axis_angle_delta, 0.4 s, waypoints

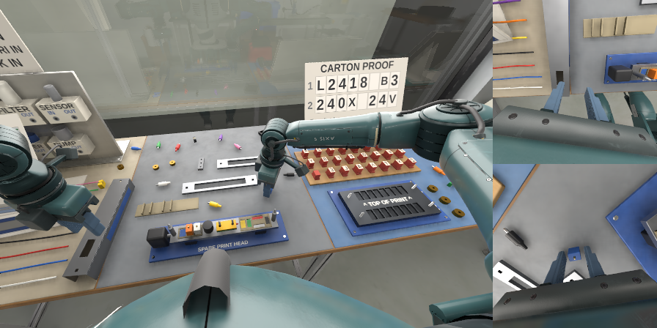R 474 -135 815, 0 0 -100, -87 49 0, 35. L 345 290 924, 0 0 -100, -26 -96 0, 39. Base. Head -8 45. Camera 110 -11 1301, 70 -10 -71, -14 -99 0

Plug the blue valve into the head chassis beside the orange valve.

right position: -0.1 0.0 -0.5; rotation: 0.63 -0.66 -0.40 0.1
base: 0.0 0.0 0.0
